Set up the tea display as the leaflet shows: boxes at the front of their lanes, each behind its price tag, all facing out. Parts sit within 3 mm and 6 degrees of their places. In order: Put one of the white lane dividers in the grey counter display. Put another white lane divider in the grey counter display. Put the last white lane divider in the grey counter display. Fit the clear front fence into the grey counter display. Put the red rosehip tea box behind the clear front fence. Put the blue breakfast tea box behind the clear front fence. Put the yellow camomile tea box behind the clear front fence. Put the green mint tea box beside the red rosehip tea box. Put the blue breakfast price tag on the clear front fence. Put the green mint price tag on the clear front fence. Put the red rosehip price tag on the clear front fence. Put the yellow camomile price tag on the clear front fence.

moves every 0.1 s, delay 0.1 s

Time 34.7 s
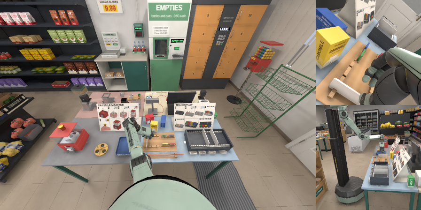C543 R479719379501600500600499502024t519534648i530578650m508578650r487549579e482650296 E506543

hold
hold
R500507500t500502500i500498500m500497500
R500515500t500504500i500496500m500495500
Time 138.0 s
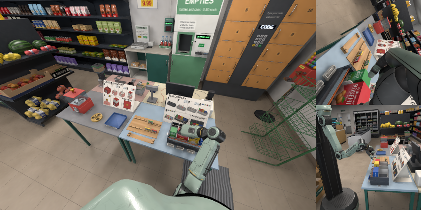C543 R551673359506589545406490533046t519512649i519601650m508552590r487548579e533662266 E551543

R452500535503499498500
R452505536503500498500
R454510537503500498500
R456514538503500498500
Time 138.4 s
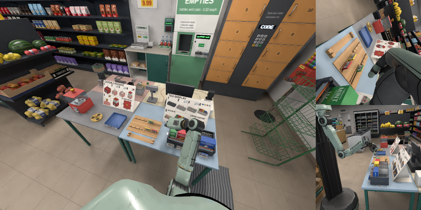C543 R530672374510588547406493532046t519512649i519601650m508552590r487548579e527662271 E551543

R458519538503500497500
R459523538503500497500
R461526538503500498500
R462529537503500498500
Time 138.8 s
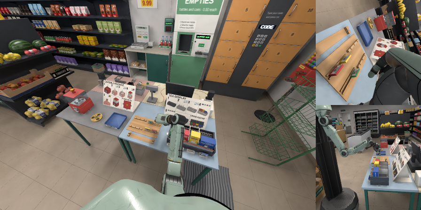C543 R512680391514586550405496532046t519512649i519601650m508552590r487548579e520660278 E551543

R464532536503500498500
R466533535503500498500
R468534533503500498500
R471533530502500498500
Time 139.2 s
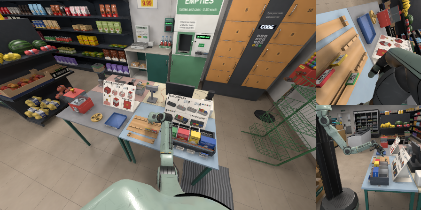C543 R496694407517584551405499533046t519512649i519601650m508552590r487548580e515656287 E551543

R478526522502500499500
R486516514
R493508507
hold
